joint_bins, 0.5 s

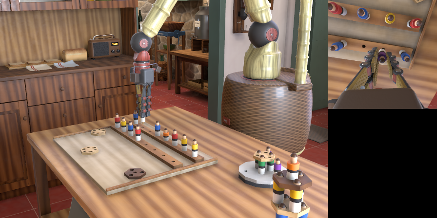R joints -1 18 37 90 1 34 -24, 589 16 91, 1 1 -100, 42 -91 0, 18. Torso joints 268. Base. Camera 982 1478 537, -30 -91 -28, -95 32 -2

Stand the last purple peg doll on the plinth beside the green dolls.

100 108 124 141 127 138 176 1 128 128 128 128
